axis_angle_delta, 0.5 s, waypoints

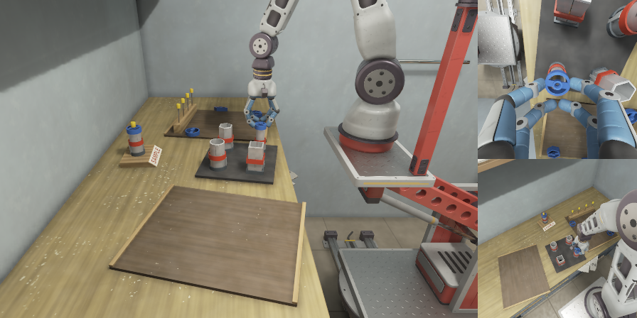R 591 -116 121, 1 0 -100, 100 5 1, 34, tips 19 -24 146, 18 26 146, -18 9 142, -18 -9 142. Base. Camera 672 915 531, -1 -88 -48, -100 0 1

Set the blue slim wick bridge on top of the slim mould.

position: 0.0 0.1 -1.0; rotation: -0.27 0.68 -0.68 0.7; gripper: 1.9; thumb: 0.0 1.3 -0.4; index: 0.0 -1.8 -0.5; middle: 0.0 -0.1 0.0; ring: 0.0 0.1 -0.1
base: 0.0 0.0 0.0
